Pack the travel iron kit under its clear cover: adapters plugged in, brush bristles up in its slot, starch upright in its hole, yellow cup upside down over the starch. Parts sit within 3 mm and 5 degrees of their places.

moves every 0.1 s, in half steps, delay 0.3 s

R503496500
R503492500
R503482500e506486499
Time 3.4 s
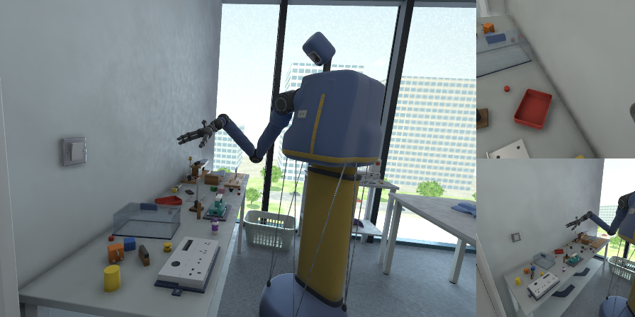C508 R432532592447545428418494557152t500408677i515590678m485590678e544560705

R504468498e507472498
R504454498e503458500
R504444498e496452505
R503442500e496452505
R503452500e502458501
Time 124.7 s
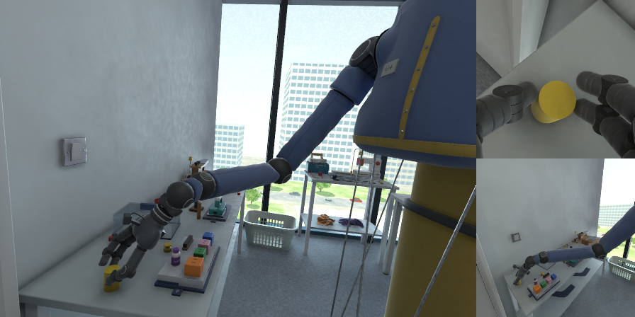C508 R423601391438575479447480582035t500471677i515529678m485528678e552548500

Rt500502499i500499500m500498499
R501498498t500505498i500498499m500496498
Rt500508497i500496499m500493498
R501496498m500492498
R501486498t500508498i500496499m500491498
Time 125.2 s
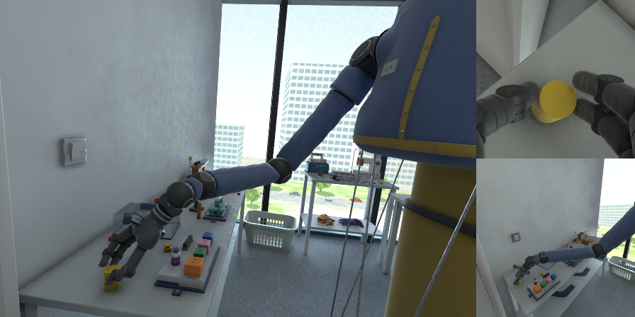C508 R423601391438575479447480582031t500473677i515525678m485528678e552548500

R501474498
R503460500m500490497
R504450498i500498500m500489497
R502454497
R501468498e492496494
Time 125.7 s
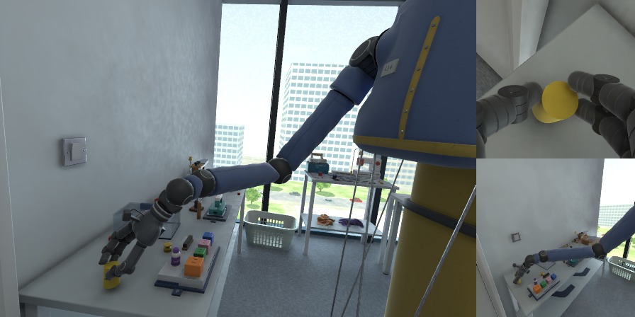C508 R423598391438575479447480582026t500476676i515521676m485529678e552548499

R501484498
hold
hold
hold
R518486503498502499500
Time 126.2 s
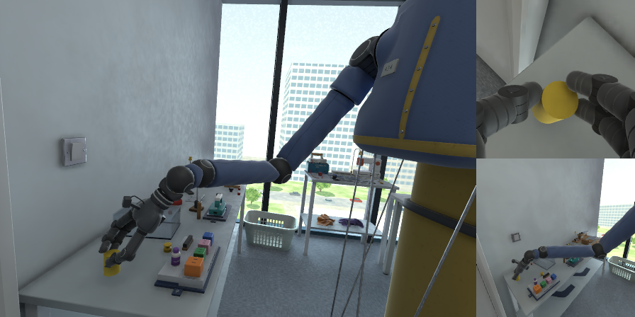C508 R423590391438575479447480582026t500476676i515519676m485529678e552548499

R536476512494504498500
R559460522489508494500
R578446530488510493500t500506498i500501500e570538504
R587438531491514495500
R586440533497516498500
R585452530504518498500
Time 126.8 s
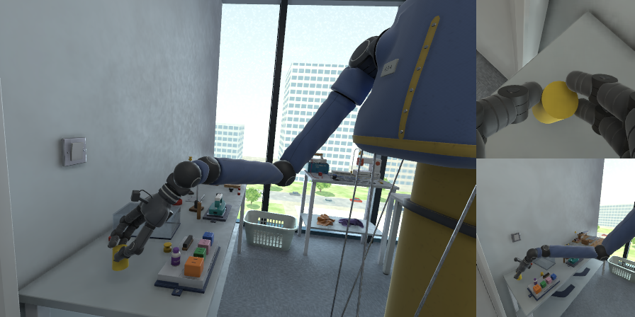C508 R430586394439576477449485585026t500476676i515519676m485529678e559552500

R582466528509520502500
R571492522512520504500t500507498i500499500m500488497
R560516521512518504500
R542526514510514503500
R528522509509508502500
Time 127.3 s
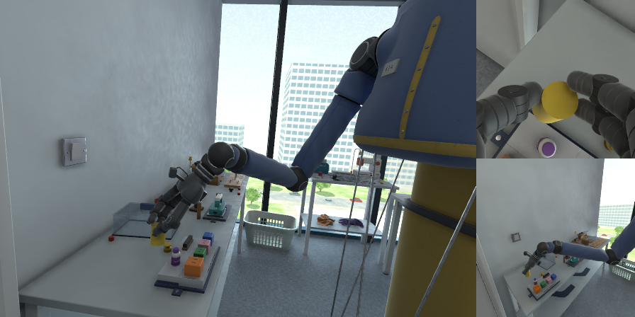C508 R452572403437576484462487591026t500476676i515520676m485529678e572556508

R513512503
hold
hold
Rt500506498m500489497
Ri500501500
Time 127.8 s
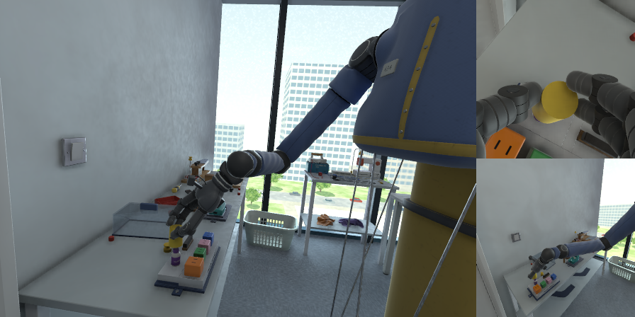C508 R461577407434575497472479594026t500476676i515519676m485528678e557542526

R503506500
R503514500
R503528500497500500500
R503538500t500507498i500499500e492488514
R504544498e485484513
